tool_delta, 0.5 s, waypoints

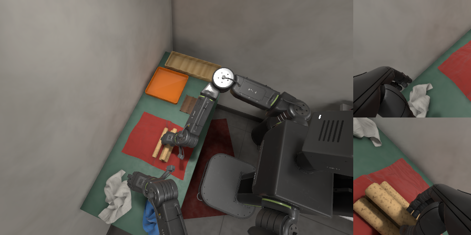R -48 916 235, 1 100 1, -95 0 33, 20, tips 13 22 104, 17 55 106, 3 55 105, -11 53 102, -23 50 92. L -130 732 45, -1 100 0, 93 1 -36, 81, tips 13 10 103, 18 -89 104, 3 -90 105, -11 -90 102, -24 -88 86. Base. Camera 1783, 0 92 39, 100 1 0

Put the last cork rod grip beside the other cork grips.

R500500513500500500486t500514496i500490497m500498499r500498500l500500500 L500500500500500500500 B500499501
